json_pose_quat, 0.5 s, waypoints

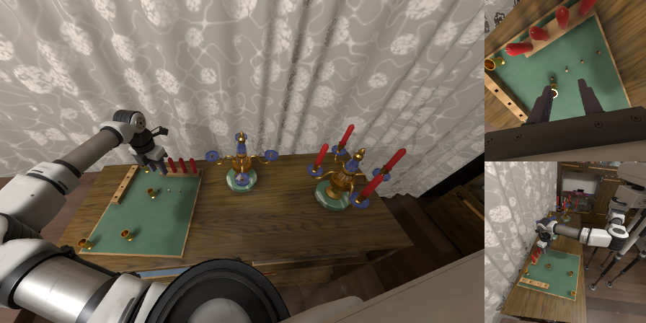R 764 155 925, 2 -3 -100, -59 -81 1, 42. Base. Camera 246 -23 1444, 66 -20 -73, -29 -96 0
{"arm": {"position": [0.764, 0.155, 0.925], "rotation": [0.012, 0.951, -0.309, 0.014], "gripper": 0.042}, "base": [0.000, 0.000, 0.000]}

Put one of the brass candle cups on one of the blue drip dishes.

{"arm": {"position": [0.750, 0.221, 0.860], "rotation": [0.000, 0.956, -0.295, -0.001]}}
